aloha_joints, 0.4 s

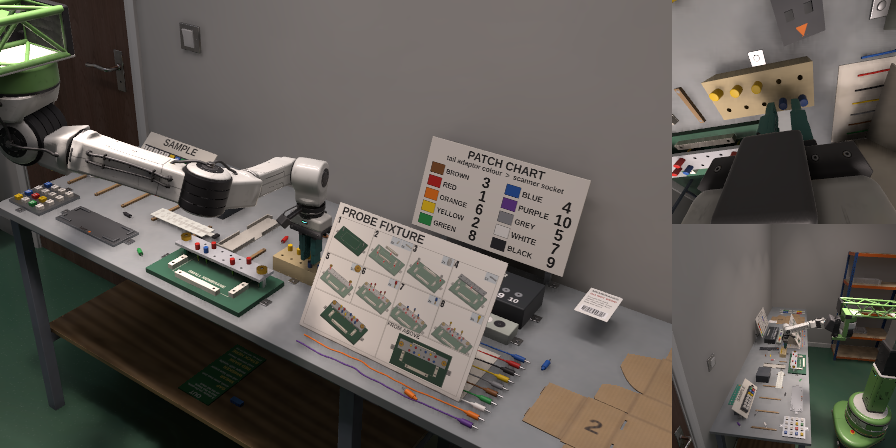R joints 71 78 -103 84 79 -76 15, 813 -344 75, 0 0 -100, 1 -100 0, 21. Torso joints 471. Base. Camera -480 -1333 1079, 71 50 -49, 59 -81 3
[1.246, 1.363, -1.805, 1.467, 1.383, -1.320, 0.263, 0.23, 0.471, 0.000, 0.000, 0.000]

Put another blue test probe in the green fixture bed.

[1.236, 1.337, -1.816, 1.441, 1.362, -1.302, 0.256, 0.23, 0.471, 0.000, 0.000, 0.000]
